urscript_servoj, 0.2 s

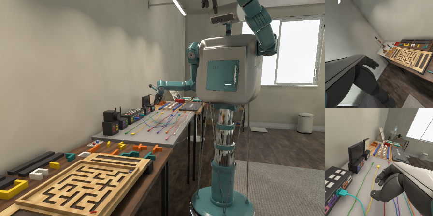R joints -35 8 56 111 -11 -94 131, -35 -638 151, 8 -46 -88, -98 -18 0, 25, tips 15 27 124, 21 67 125, 4 67 125. L joints 107 2 -36 55 37 -113 30, 559 99 687, 0 0 -100, -100 0 0, 96, tips 15 12 123, 21 -106 124, 4 -106 125. Torso joints 469. Base. Camera 1432 473 436, -80 -57 -18, -58 82 0
servoj([-0.6180, 0.1396, 0.9746, 1.9416, -0.1917, -1.6391, 2.2823]) # right
rq_move(189) # right
set_thumb([0.015, 0.027, 0.124]) # right
set_index([0.021, 0.067, 0.125]) # right
set_middle([0.004, 0.067, 0.125]) # right
servoj([1.8609, 0.0300, -0.6241, 0.9637, 0.6431, -1.9779, 0.5287]) # left
rq_move(0) # left
set_thumb([0.015, 0.012, 0.123]) # left
set_index([0.021, -0.106, 0.124]) # left
set_middle([0.004, -0.106, 0.125]) # left
set_torso([0.469])
set_base([0.000, 0.000, 0.0000])

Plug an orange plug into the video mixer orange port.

servoj([-0.6547, 0.0493, 0.9613, 2.0462, -0.2525, -1.6037, 2.3321]) # right
servoj([1.8621, 0.0286, -0.6244, 0.9610, 0.6429, -1.9766, 0.5284]) # left
